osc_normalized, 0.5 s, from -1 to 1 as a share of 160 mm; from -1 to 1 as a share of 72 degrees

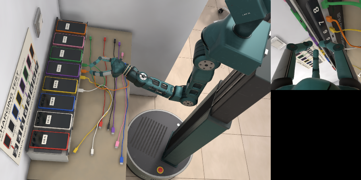R 522 117 132, 84 53 -14, -52 69 -50, 23, tips 0 -20 152, 17 10 153, -17 10 153. Base. Camera 205 733 1228, 7 -49 -87, -89 -41 17

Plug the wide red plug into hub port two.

[-0.111, 0.159, 0.049, 0.434, 0.125, -0.043, 0.69, 0.000, 0.000, 0.000, 0.000, 0.000, 0.000, 0.000, 0.000, 0.000, 0.000, 0.000, 0.000]
